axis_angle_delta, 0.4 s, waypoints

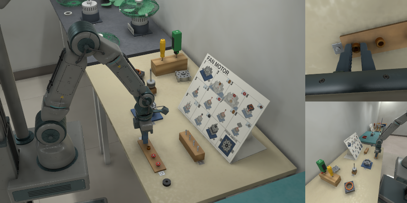R 426 23 28, 0 0 -100, 0 -100 0, 15. Base. Camera 184 -1167 1112, 18 79 -59, 97 -23 -1

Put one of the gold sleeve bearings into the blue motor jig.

position: 0.6 2.3 3.9; rotation: -0.34 -0.67 0.66 0.1; gripper: 0.0
